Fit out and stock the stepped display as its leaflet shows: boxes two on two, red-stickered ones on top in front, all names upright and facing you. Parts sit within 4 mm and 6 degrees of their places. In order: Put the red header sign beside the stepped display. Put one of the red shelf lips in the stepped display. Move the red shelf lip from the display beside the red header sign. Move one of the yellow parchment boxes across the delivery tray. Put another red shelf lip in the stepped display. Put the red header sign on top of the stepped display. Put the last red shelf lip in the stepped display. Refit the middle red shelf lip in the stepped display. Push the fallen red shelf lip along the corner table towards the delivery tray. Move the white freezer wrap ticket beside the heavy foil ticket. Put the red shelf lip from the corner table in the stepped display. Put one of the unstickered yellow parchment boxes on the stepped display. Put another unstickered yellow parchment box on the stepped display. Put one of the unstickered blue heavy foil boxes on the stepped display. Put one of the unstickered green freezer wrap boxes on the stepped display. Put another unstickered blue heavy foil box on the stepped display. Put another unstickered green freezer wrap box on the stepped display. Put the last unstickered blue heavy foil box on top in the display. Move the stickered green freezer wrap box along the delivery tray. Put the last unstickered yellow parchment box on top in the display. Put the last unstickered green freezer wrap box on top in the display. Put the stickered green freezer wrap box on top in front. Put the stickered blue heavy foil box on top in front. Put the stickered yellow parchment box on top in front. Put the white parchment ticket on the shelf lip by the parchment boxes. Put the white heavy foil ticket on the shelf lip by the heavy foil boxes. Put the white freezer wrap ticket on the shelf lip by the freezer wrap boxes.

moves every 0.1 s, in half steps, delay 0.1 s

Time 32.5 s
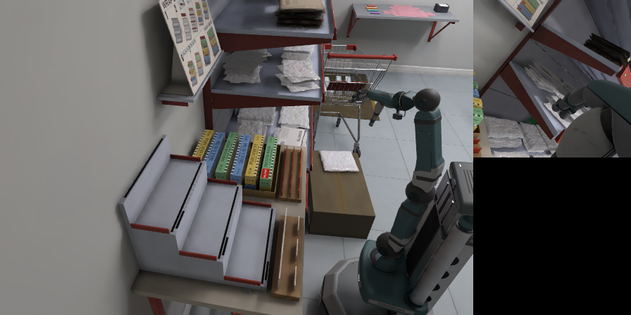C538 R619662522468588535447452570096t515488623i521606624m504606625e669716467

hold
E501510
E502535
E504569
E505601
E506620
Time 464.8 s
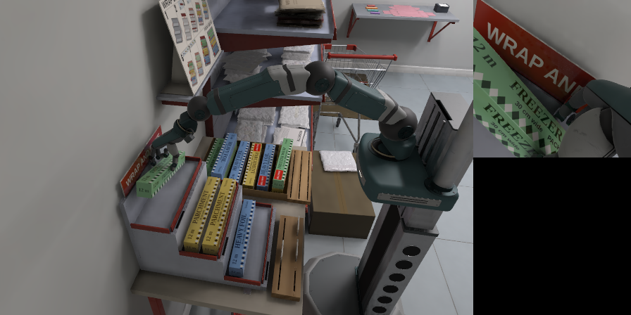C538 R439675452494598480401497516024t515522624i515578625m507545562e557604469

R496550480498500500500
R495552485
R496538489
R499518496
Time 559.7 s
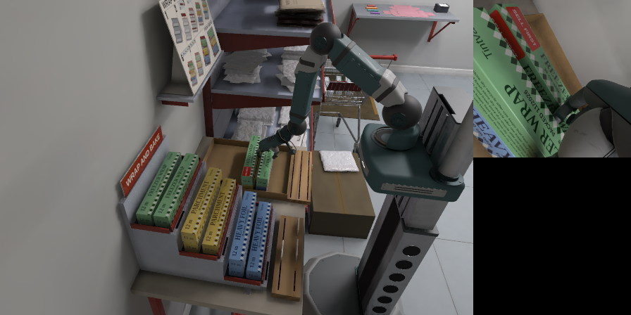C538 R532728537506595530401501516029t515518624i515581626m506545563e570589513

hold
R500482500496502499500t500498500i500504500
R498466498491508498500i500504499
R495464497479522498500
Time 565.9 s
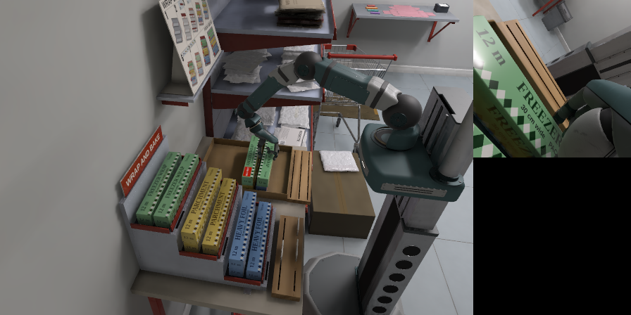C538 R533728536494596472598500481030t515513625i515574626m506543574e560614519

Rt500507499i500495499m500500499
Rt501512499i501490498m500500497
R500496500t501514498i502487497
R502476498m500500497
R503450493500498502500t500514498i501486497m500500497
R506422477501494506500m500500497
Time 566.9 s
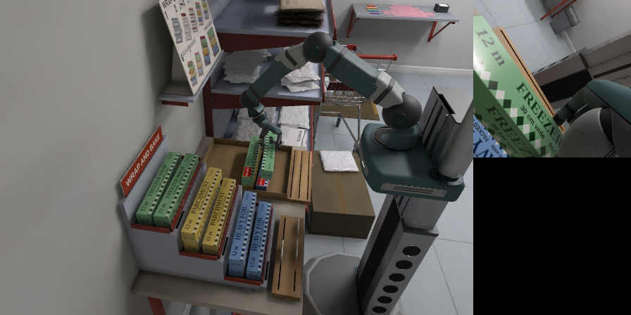C538 R534707526488595473599510492027t515516624i515572625m506543567e568587507

R489426421500456531500m500500497
R475436429496452531500
R464444440495450529500
R457450445495448527500m500501499
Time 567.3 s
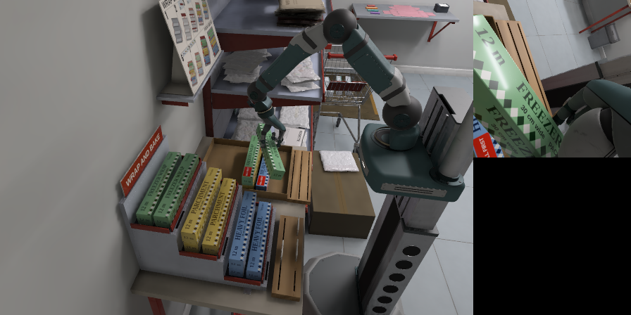C538 R530693509477591467592532522027t515516624i516573626m506544564e577571494

R454454450495448527500
R448456453495448527500
R447458455497448525500
R442458454497446525500
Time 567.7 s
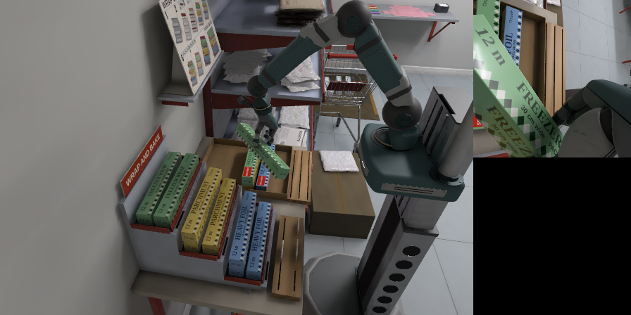C538 R520683497474585454570549552027t515516624i516573626m506544563e582566487

R442460454499446525500
R440460454501446524500
R440462454501446524500
R438462453502446524500
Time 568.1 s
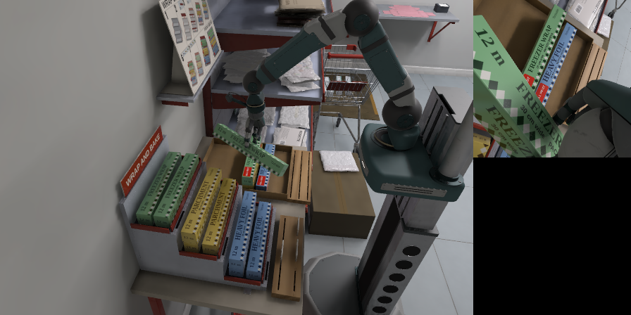C538 R508675487480581444536559573027t515516624i516573626m506544563e583565482

R438462453502448524500
R436460453504448524500
R436462453506448523500
R432462454508446523500
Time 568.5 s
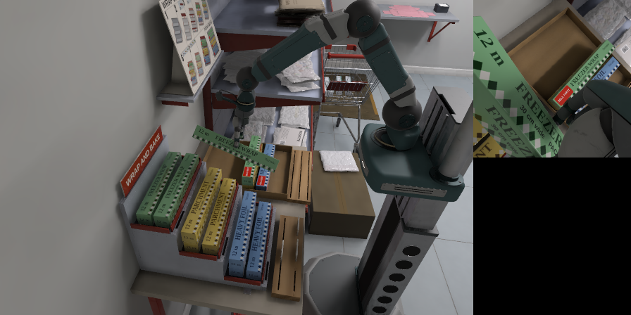C538 R495667477490580440496559580027t515516624i516573626m506544563e582565479

R430462454508446523500
R429462456510448522500
R429462458512448522500
R426460461515448524500
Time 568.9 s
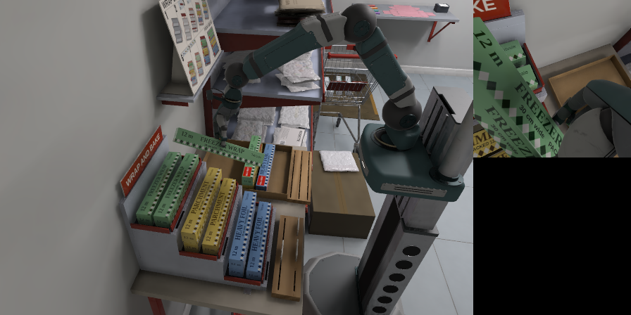C538 R481659468500583444456550575027t515516624i516573626m506544563e578568476

R424460463515450524500
R422460466517450525500
R421462470519450525500
R418464473521450525500
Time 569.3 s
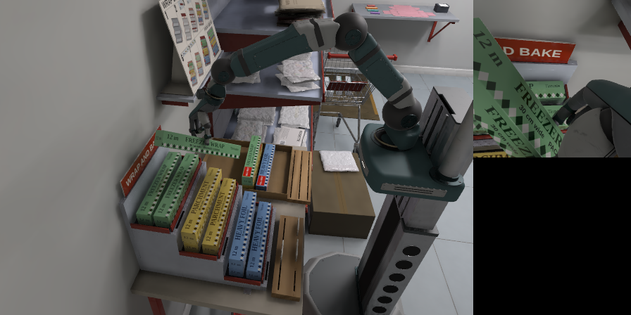C538 R465652461505589455424532557027t515516624i516573626m506544563e571574473

R416466475523452524500
R416472477523454526500
R421482480523458524500
R439500487520468519500
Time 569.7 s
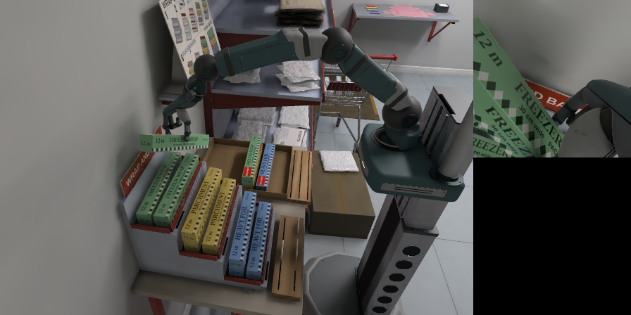C538 R448645457502596473405510530027t515516624i516573626m506544563e562585471

R458514492513478514500
R479514496506490509500
R494504499
hold
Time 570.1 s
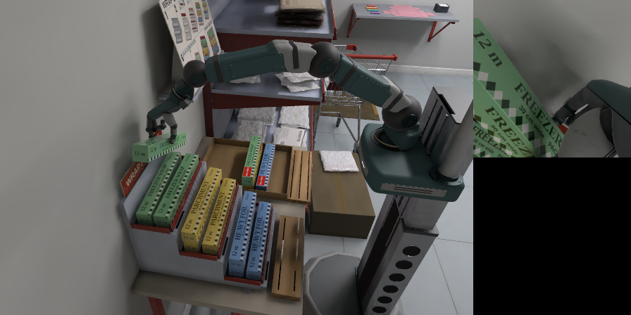C538 R440647456497598481402500518027t515516624i516573626m506544563e559590471

hold
R496518499500500502500
R493536497
R495546497498500502500
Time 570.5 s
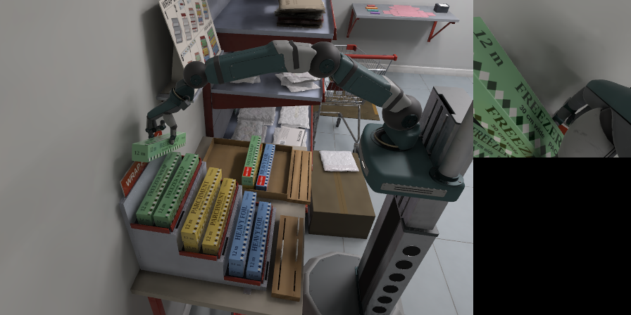C538 R439650456496598481402499518027t515516624i516573626m506544563e558591470

R497544496
R498546488
R498548478498500500500
R495556472496500501500
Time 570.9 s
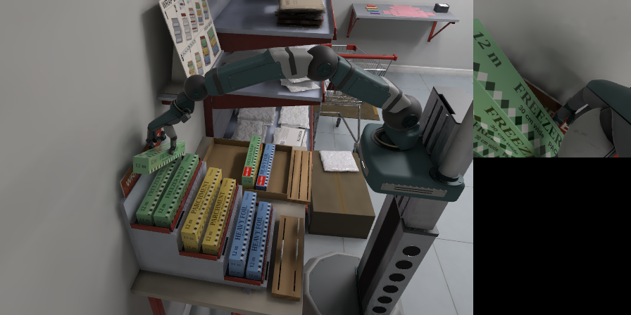C538 R438660454495598480402499518027t515516624i516573626m506544563e556594469

R495558472
R496554480
R497542486498500500500
R501524494
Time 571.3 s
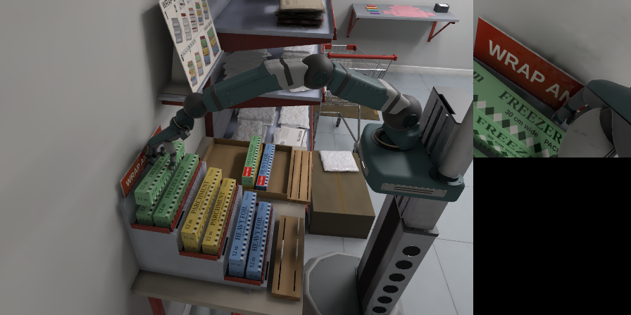C538 R437671449495598479402499518027t515516624i516573626m506544563e554599468

R502508498
hold
hold
R502500500t502510499i501490498
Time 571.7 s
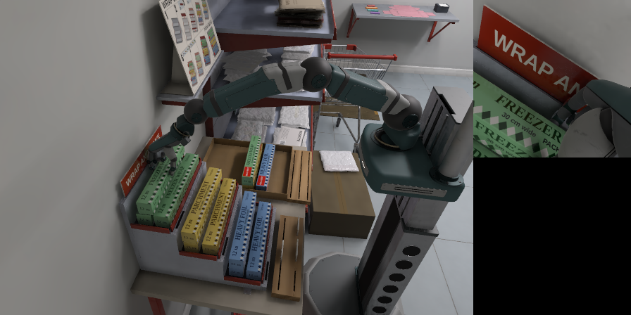C538 R437673449495597478402499518027t515516624i516573626m506544563e554599468

R504500499t500503500i500496500
Rt500499500i500501500
R504498499t500497500i500503500
R504492501500500508500t500495500i500504500
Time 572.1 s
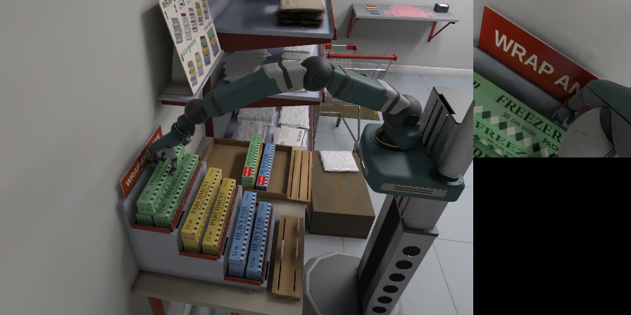C538 R438673448495597478402499518030t515515624i515575626m506544563e554599468

R505486503499500518500t500496500
R509484504498498531500t500499500i500504500m500500502
R511486506498498541500t500502500i500502500m500499506
R512490508498498545500m500499507
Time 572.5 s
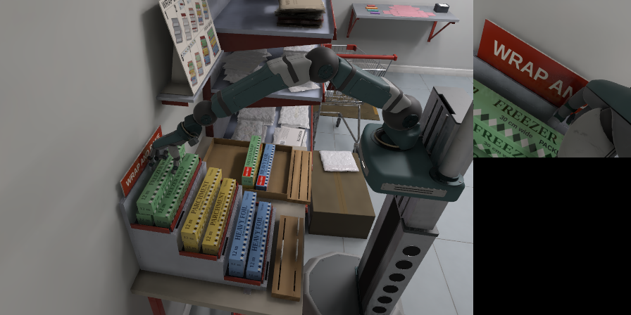C538 R439670449476594477404479517034t515512624i515579626m506544566e559590468

R512492508500498545500m500499507
R513494506500498543500m500500505
R511496504501498536500
R501496504502498522500
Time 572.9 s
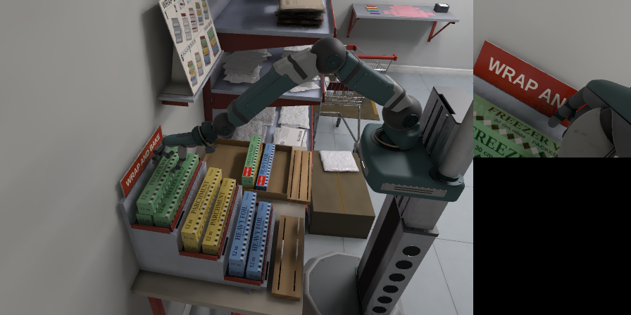C538 R440668451449583477414452516033t515514624i515579626m506543573e561586469

R491500504501500508500m500500501
R488500502
R494500499
R499500496
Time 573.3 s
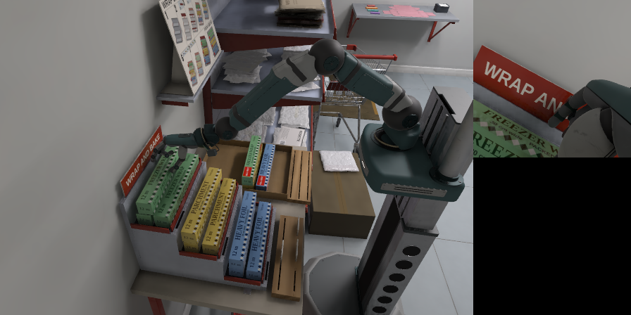C538 R438668451446581477416449515033t515513624i515579626m506543574e561587469

R502500489498500500500t500501500
R500500478496498501500
R496502468494498501500
R490500478
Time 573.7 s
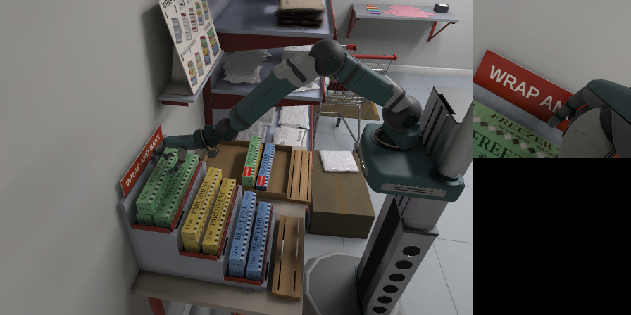C538 R438668447446580474416449516032t515514624i515579626m506543574e560588467

R486500492
R488500500
R492500501
hold
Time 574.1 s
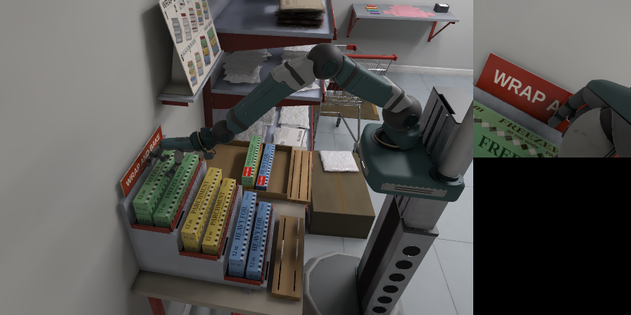C538 R436668446446580474416449516033t515514625i515579626m506543574e559590467

hold
hold
R511478502502500500500t500498500i500502500
R522460510t500497500
R542458537506502499500
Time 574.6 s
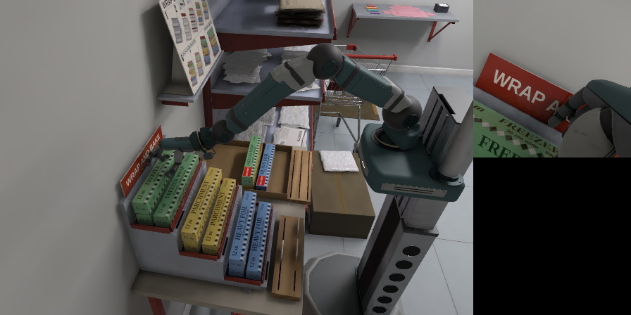C538 R437666446446580474416449515034t515513624i515580626m506543574e561586468

R557474567512504498500t500499500
R563494586516506497500
R562512594517506495500
R561522594519508492500
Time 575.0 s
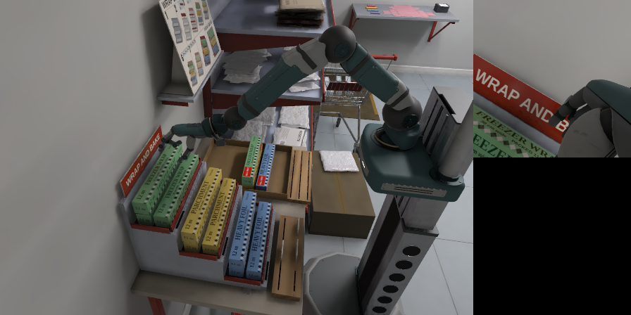C538 R449662460446583483416448514036t515511624i515581626m506543574e569576473

R561528594519508490500
R561532594519508490500
R562534594516508489500
R562536592516508487500
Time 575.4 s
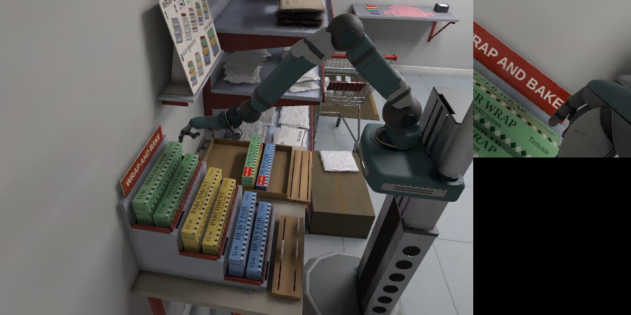C538 R461668480451587497413451512036t515511624i515581626m506543574e574572479

R562536592517508485500
R564540590517508483500
R564542590515508483500
R565542585513508481500
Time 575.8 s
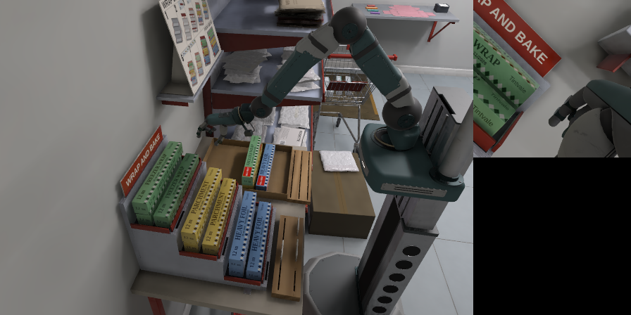C538 R475676498460591509409460512036t515511624i515581626m506543574e577570486

R567544583512506479500
R568548583512506477500
R568550581512506475500
R570552578510506476500
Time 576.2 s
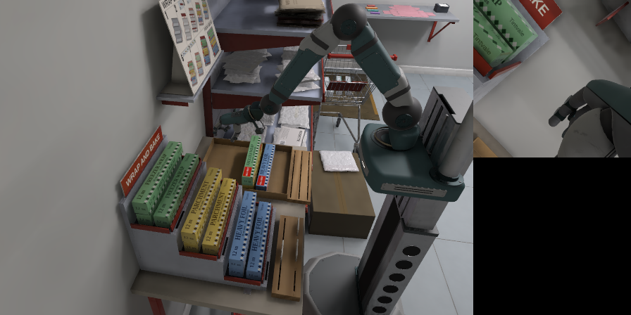C538 R489685515475595519405472513036t515511624i515581626m506543574e578570492

R571554574507506474500
R574558569505504475500
R573564566505504475500
R566572557504504477500
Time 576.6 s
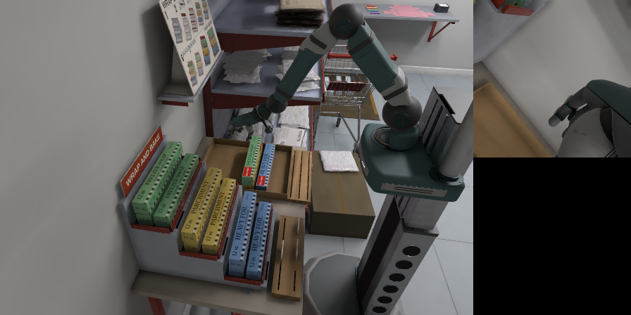C538 R505697529492597524402488515036t515511624i515581626m506543574e578573500

R554576547503502481500
R536570530502502487500
R519554515
R507530507
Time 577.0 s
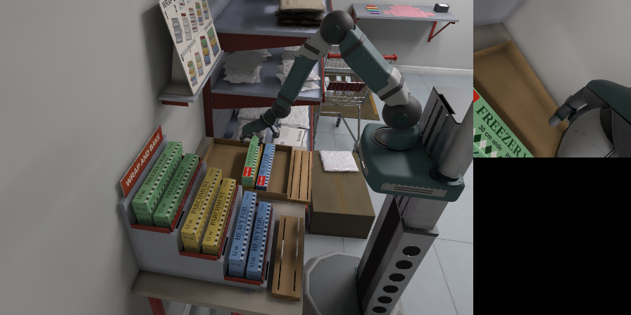C538 R514712537504597525401499516036t515511624i515581626m506543574e573581506

hold
R500500502500500500500
hold
R500502500
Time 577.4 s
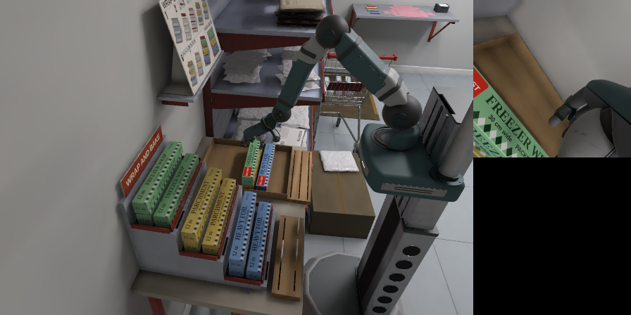C538 R515714538504597525401500517036t515511624i515581626m506543574e572582507

R500518500
R502536500
R500550502
R500552500
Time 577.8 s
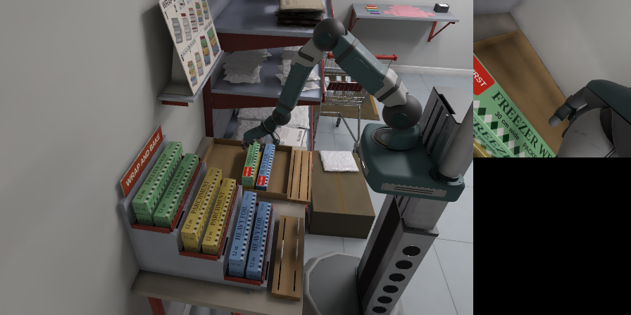C538 R515721538504597525401500517036t515511624i515581626m506543574e569586509

R502544500
R502532500
R500518500
hold
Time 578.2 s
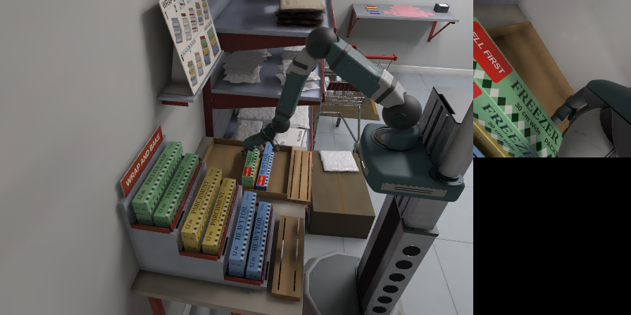C538 R515728538504597525401500517036t515511624i515581626m506543574e566592511

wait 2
Rt500505500i500495500
hold
Rt500505500i500495500
Rt500504500i500494500
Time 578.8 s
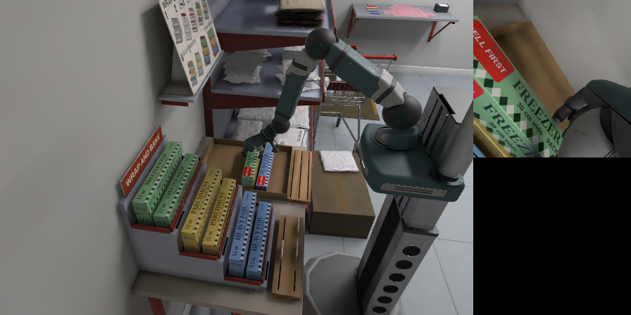C538 R515728538504597525401500517030t515515625i515577626m506543574e566592511

Rt500504500i500498500
R502500500t500502500i500496499
Rt501507499i501491498m500500498
Rt501511498i502486497m500500497
R500488500t501513498m500500497
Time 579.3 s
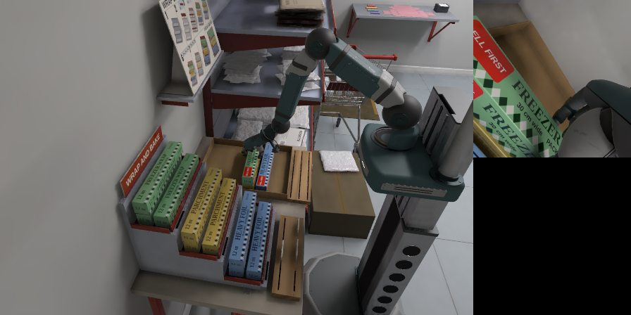C538 R515728538504597525401500517027t515517625i515575625m506543573e566592511

R498464498t500514498i501486498m500500497
R492434491m500500497
R486410478498498502500m500500497
R477402466497498505500m500500497
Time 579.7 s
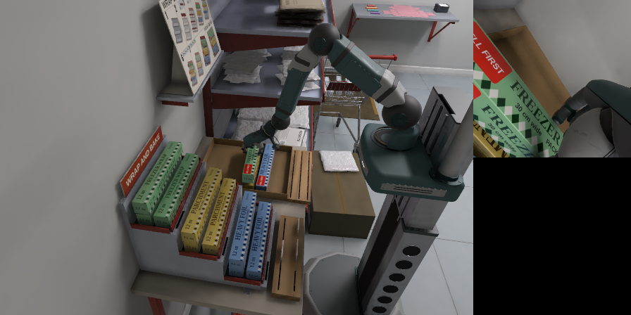C538 R514719537503597525401499516026t515517625i515574626m506543569e571583507

R467402453493498505500
R461408442491498506500t501514497m500500497
R458412437491496506500
R456416431491496508500
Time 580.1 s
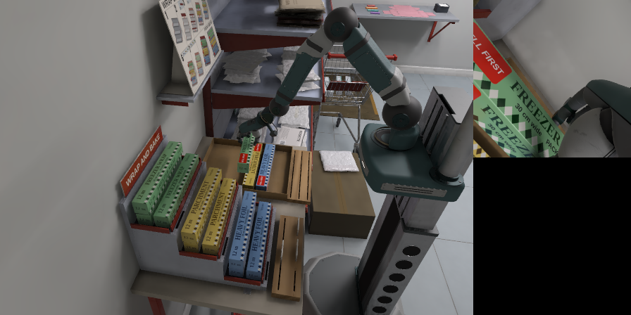C538 R507699527499598521401496515026t515518624i515574626m506543565e579571497

R454420429491496508500t501513498m500501498
R453422425489496508500
R453424423489496506500
R453428421487498507500
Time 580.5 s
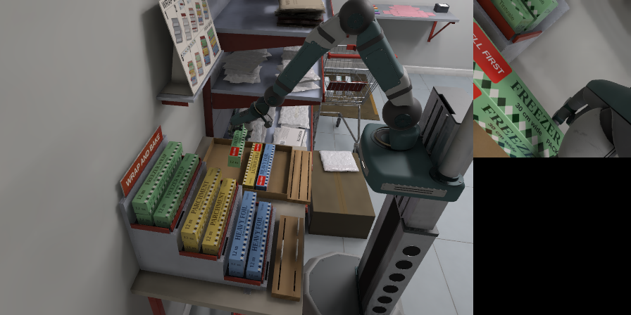C538 R498683512493599514401491512026t515518624i515574626m506544563e585564488

R450430420487498507500
R448434418487496505500
R446434417486496503500
R446438417486498503500
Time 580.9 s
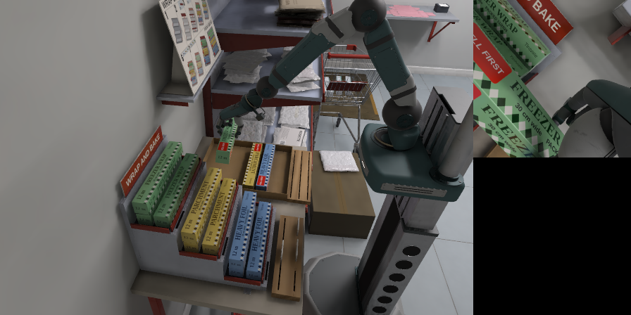C538 R487668496490599505401489511026t515518624i515574626m506544563e588562482

R444440417486500503500
R442442417486500501500
R438444418486502499500
R434446419485502497500
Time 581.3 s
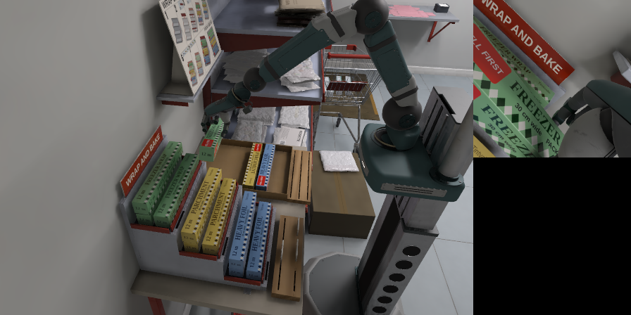C538 R475656479489599495401490512026t515518624i515574626m506544563e585563477

R432448419485504495500
R430454420485504495500
R428462420484506493500
R438482432487506494500
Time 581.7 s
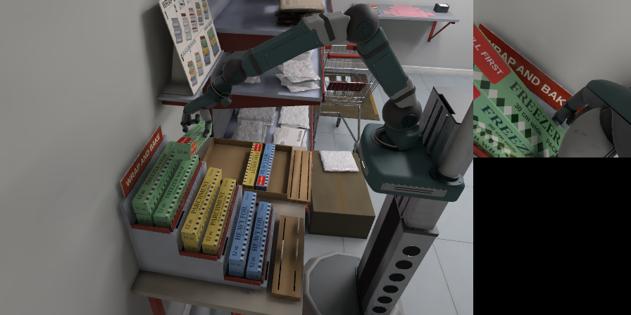C538 R461646462493599485401496515026t515518624i515574626m506544563e576570473

R456508451491504496500
R477518474496502499500
R492512489
hold
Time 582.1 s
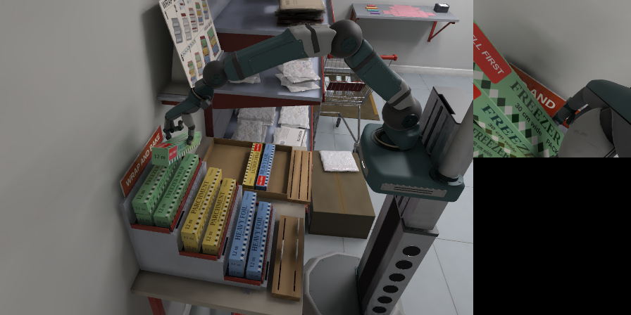C538 R453647453497598480402500518026t515518624i515574626m506544563e570576470

hold
hold
hold
R500516498498502500500
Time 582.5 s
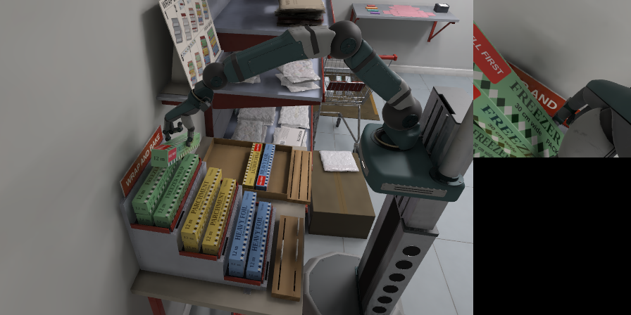C538 R453648453496598479402500518026t515518624i515574626m506544563e570576470

R497536496498502502500
R497548496498502502500
R497548496
R498546488498500500500
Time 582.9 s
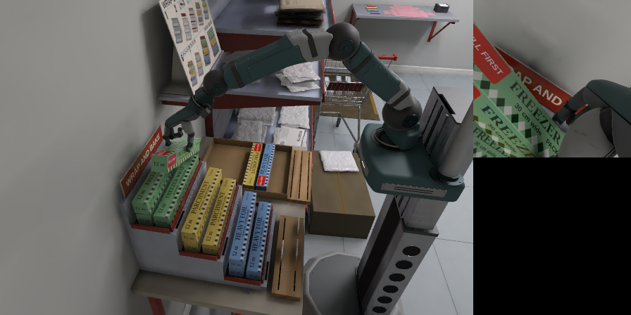C538 R453655452495597478402499519026t515518624i515574626m506544563e568578470

R496546480
R497554474496500503500
R496558476
R499552482
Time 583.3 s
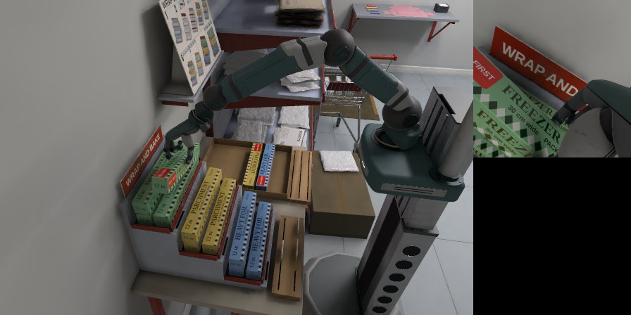C538 R452666448494597476402498519026t515518624i515574626m506544563e564582468

R498540488498500500500
R501524494
hold
hold
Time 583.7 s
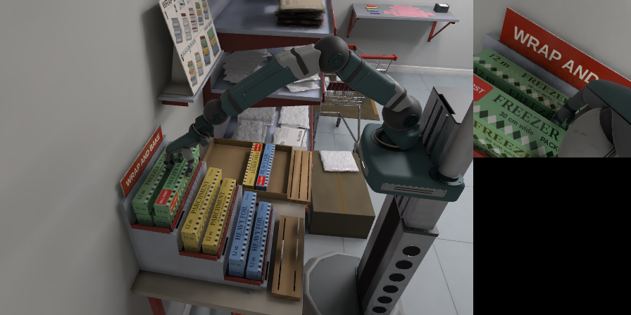C538 R451673446494597476402498519026t515518624i515574626m506544563e562585467

hold
R502500498t501510499i501490498
R504498497t500503500i500497500
Rt500499500i500501500
R504498497500500502500t500497500i500503500
